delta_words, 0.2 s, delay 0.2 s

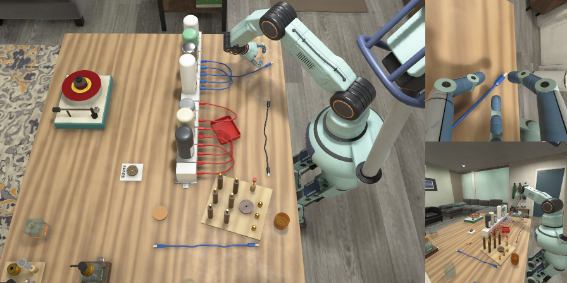R 218 1404 1287, 56 74 36, 78 -33 -53, 43, tips 0 -29 147, 26 15 147, -26 15 147. Base. Camera 1469, 0 87 50, 100 0 0

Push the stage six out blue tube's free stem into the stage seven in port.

R right 20 down 33 near 13 tipaway 0 close 15t500509500i492496500m507496500 B500500500
